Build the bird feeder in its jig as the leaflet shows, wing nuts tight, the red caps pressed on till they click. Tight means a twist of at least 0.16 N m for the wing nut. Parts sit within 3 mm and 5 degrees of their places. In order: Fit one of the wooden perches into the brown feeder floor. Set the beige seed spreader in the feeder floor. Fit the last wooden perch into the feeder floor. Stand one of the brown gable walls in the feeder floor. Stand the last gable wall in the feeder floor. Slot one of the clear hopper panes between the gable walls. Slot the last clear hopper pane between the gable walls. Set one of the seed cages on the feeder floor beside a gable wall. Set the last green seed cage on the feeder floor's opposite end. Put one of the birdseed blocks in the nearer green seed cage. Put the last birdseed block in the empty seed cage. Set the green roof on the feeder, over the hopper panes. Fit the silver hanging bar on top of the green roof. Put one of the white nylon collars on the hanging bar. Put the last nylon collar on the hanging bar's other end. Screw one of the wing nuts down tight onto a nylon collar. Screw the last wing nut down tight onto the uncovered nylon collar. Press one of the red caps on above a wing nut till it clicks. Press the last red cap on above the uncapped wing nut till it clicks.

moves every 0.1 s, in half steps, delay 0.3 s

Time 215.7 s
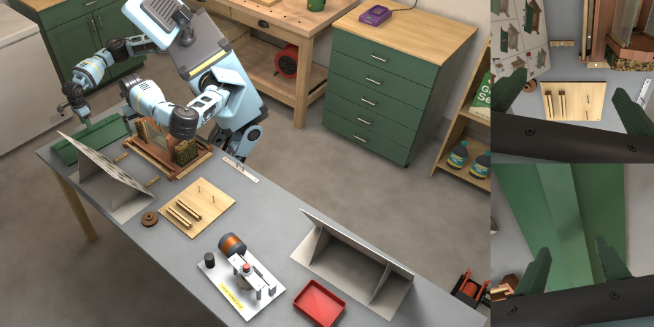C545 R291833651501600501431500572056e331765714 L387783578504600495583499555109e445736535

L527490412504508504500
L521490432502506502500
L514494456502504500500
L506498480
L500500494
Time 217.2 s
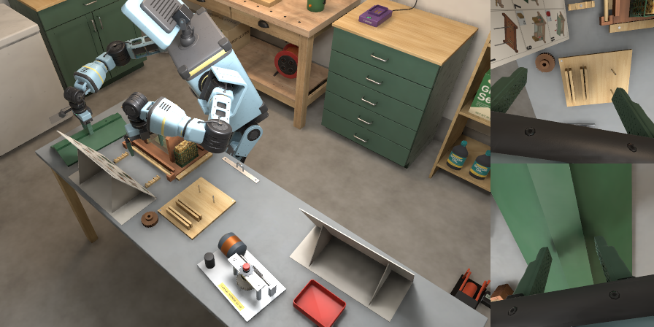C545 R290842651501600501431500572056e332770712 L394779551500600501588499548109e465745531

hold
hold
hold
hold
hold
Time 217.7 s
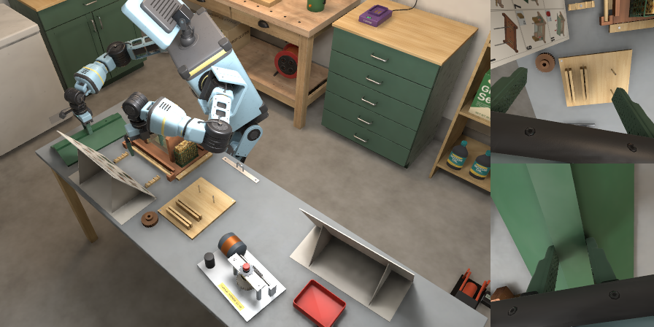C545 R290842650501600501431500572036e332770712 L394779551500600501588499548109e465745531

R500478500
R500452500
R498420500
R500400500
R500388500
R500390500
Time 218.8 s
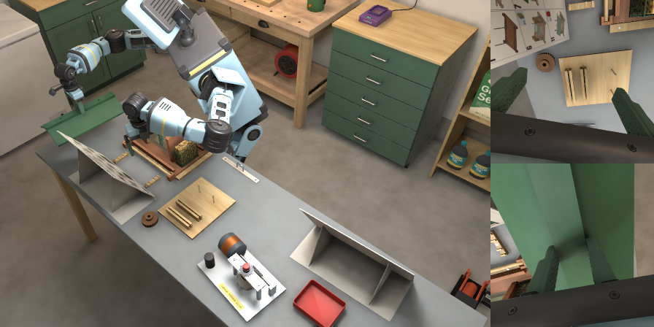C545 R290803651501600501431500572036e331750715 L394779551500600501588499548109e465745531

R528398488500480500500
R542412480500470500500
R550424479500464500500
R552432479500464500500e516458492
R554434477500464500500
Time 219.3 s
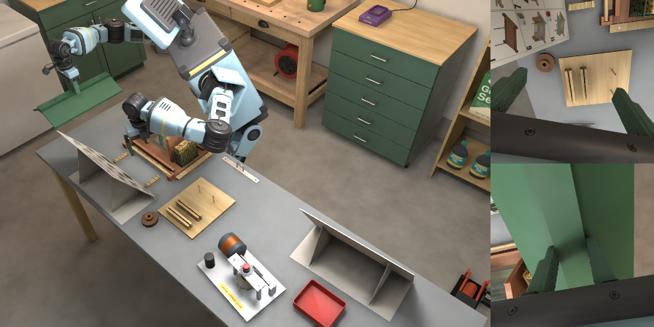C545 R296775648500600501421500562036e334737712 L394779551500600501588499548109e465745531

R554436477500462500500e520458486
R554436477500462500500e524454486
R554436477500464500500e530446484
R554434477500464500500e532450480
R554434479500464500500e530460478
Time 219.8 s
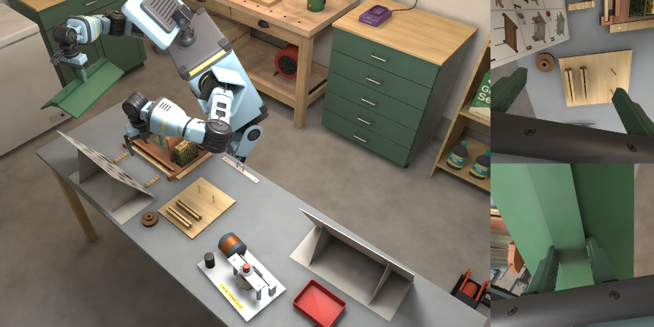C545 R311758642500600501404500530036e339725709 L394779551500600501588499548109e465745531

R552436479500464500500e534458476
R552436477500462500500e538458474
R554436477500462500500e536468470
R554438477500464500500e536474468
R552448479500466500500e534478470
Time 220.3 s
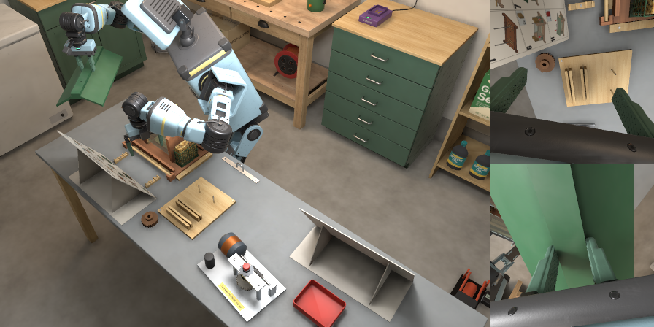C545 R327738635500600501400500490036e349713703 L394779551500600501588499548109e465745531

R546480481500468500500e518490486
R538522484500472500500e494506504
R522564492500484498500e472522522
R506594498500496498500
R498606500
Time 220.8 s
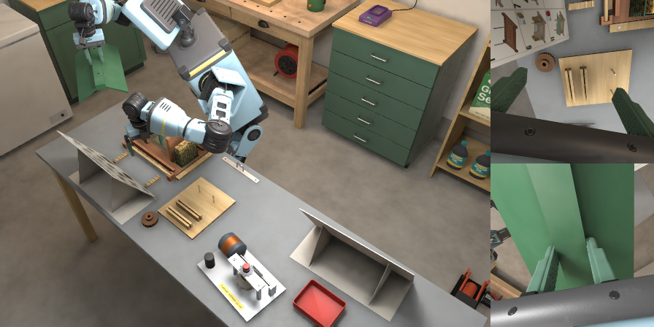C545 R339733629499600501407500463036e354709698 L395779551500600501588499548109e465745531

R500606500
R500602502
R500594502
R500572500
R500546500
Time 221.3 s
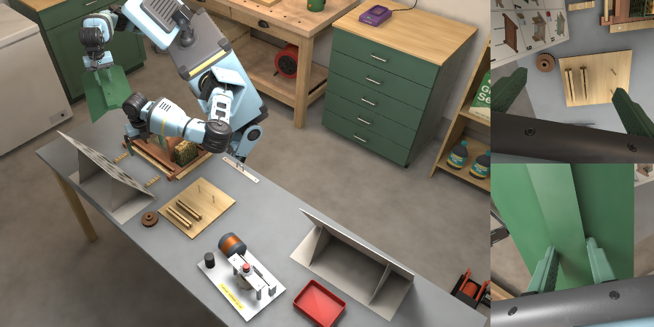C545 R339761629500600501408500461036e343721704 L394779551500600501588499548109e465745531

R502522500
hold
hold
R500498500
B499500501
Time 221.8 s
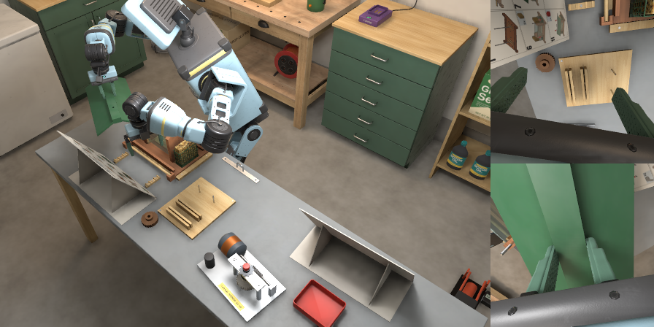C545 R340773629500600501408500461036e340726705 L394779551500600501588499548109e465745531

B494497509
B484491523
B474484538
L508494508 B465477551
B458473561
B454470568
B453469569
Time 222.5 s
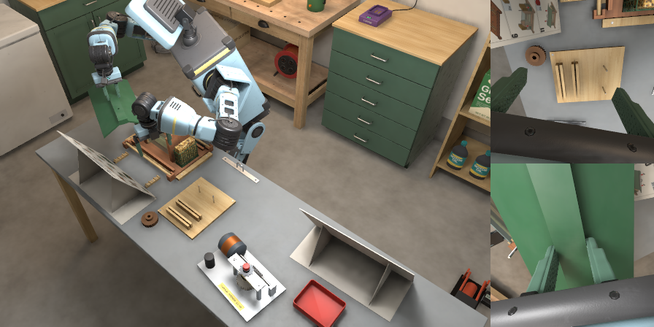C545 R352773627500600501413501452036e345726703 L415780556500600501582499557109e488745544

B455471567
B460474560
B467478550
B475484537
B486492522
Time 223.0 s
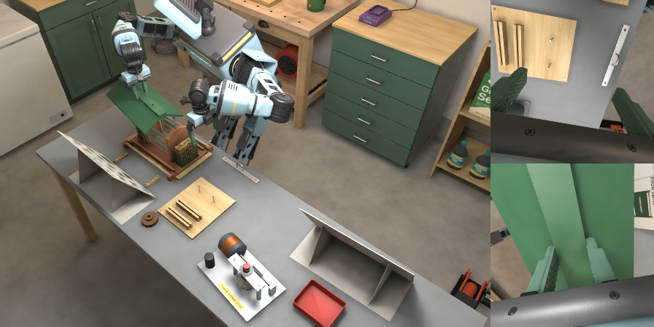C545 R380772630500600501426500433036e356726701 L458779575500600501567500574109e535745582

hold
hold
hold
hold
hold
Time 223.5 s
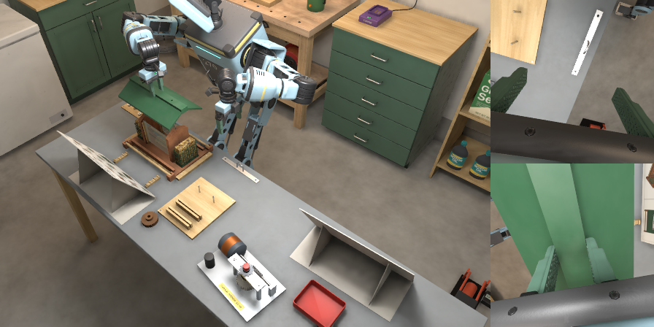C545 R391772632500600501433500426036e360726701 L474779585500600500560500580109e546745596

hold
hold
hold
hold
hold
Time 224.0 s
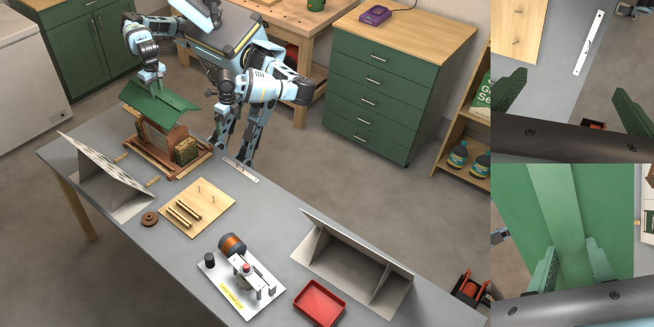C545 R391773632500600501433500426036e360726701 L474779584500600501560499580109e546745596

R500522502
R498544504
R496548504500498500500
R496536504
R500520502
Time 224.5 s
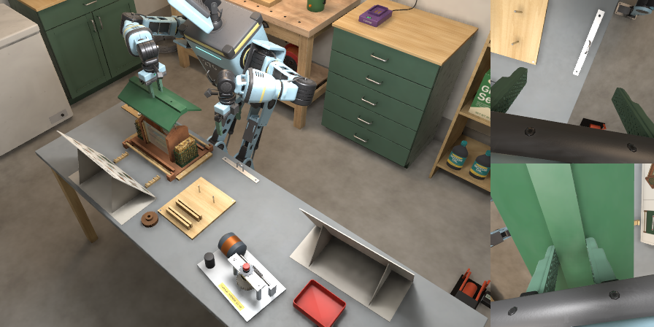C545 R391776632500600501433500426036e358729701 L474779584500600501560499580109e546745596

hold
hold
R500498500
R500500500
R498510500
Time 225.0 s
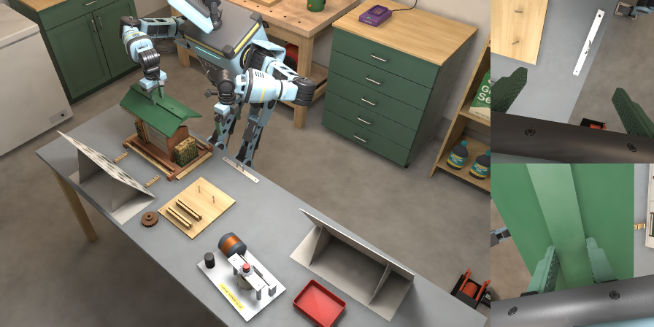C545 R391783632500600501433500425036e357731701 L474779584500600501560499580109e546745596

R498520498
R498520498
R500512500
R500508500
R500508500
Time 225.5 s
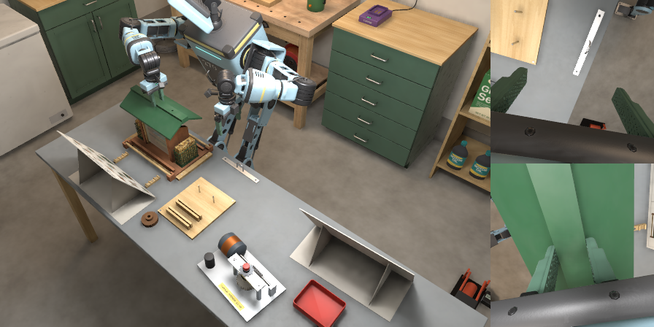C545 R390787632500600501433500425036e356733701 L473779584500600501560499580109e546745596

hold
hold
hold
R502512502
R502526502
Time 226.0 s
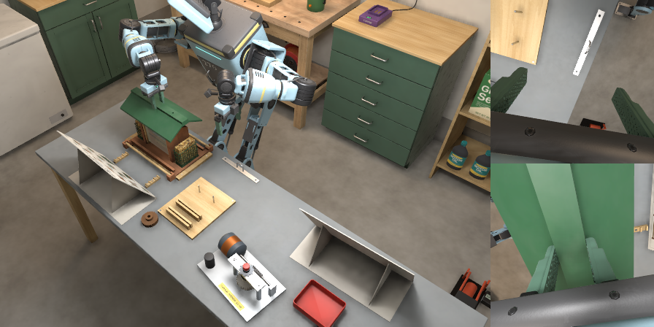C545 R390789632500600501433500425036e356734700 L473779584500600501560499580109e546745596

R500548500
R500560500
R500554500
R500536500
R502524500
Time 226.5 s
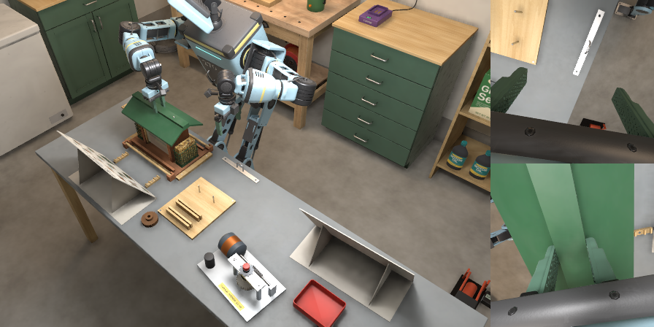C545 R390799632500600501433500425036e355739700 L473779584500600501560499580109e546745596

R502518502
hold
hold
R500502500500500500514
hold
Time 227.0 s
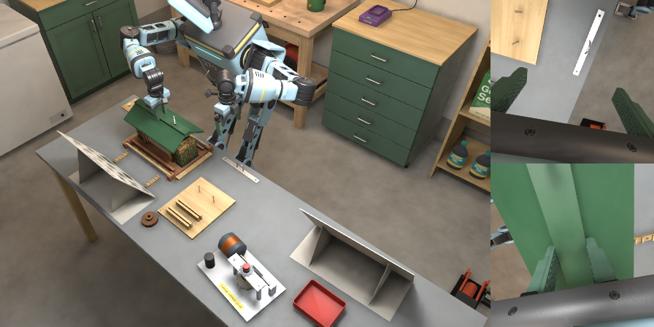C545 R390806632500600501433500425036e354743699 L474779584500600501560499580109e546745596

hold
hold
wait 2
R498480500e502482504 L504530506500502500460
R498458500 L510562510500504500460
R496436506500502500500 L514588514500504500460
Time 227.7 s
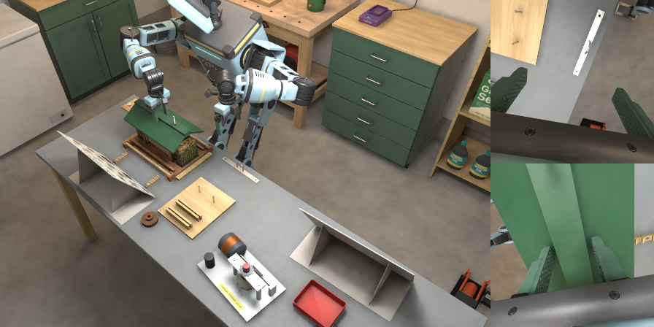C545 R390806632500600501433500425050e354743699 L474779584500600501560499580109e546745596

R488428520500506500500 L514602518500506500460
R468438544500512500500 L514606520500506500460
R449456567502516500500 L516608520500506500464
R441470579502520500500 L516608518500506500500
R441478583500522500500 L516606518500506500500
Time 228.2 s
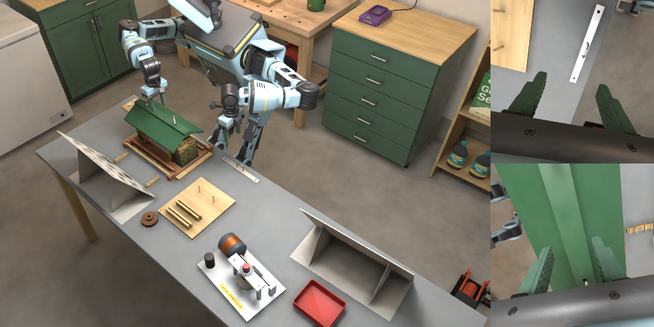C545 R387790637499600500430500429050e352734705 L477803588501600501563499577049e552753598

R441484583500522498500e459488596 L514604518500506502500
R439488583502520498500 L514596518500506502500
R437490583502520500500 L510574514
R437494585502522500500 L506550510500504500500
R439492583500522500500 L504526504
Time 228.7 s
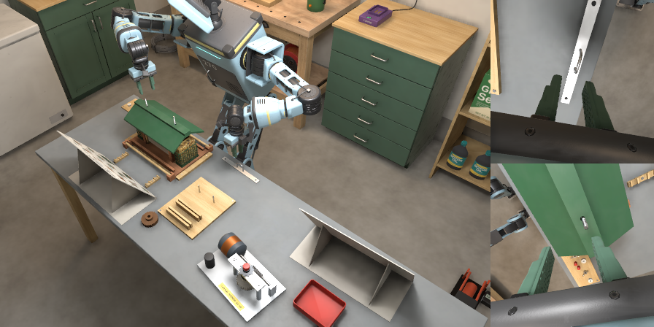C545 R369784662500600501416501445050e340731730 L481834594500600501568499574028e555760600

R439492583502522500500 L502508502
R439492583502522500500e495510594
R439492583502520500500 Le498494498
R439492583500520502500
R439492583500522502500
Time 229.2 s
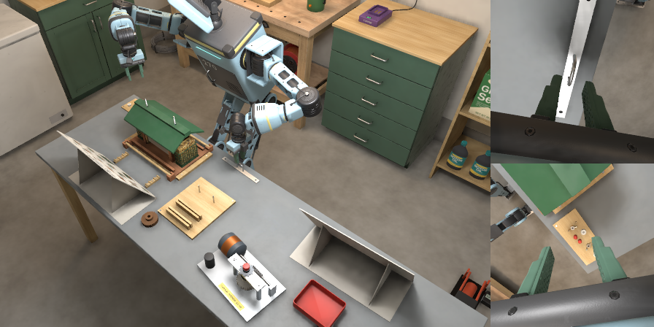C545 R354782683501600501407501462050e335735757 L482839595500600501569499573028e555762599

R441492579502520500500
R447492573502518500500
R459494556500514500500
R472496538500510500500
R486498518
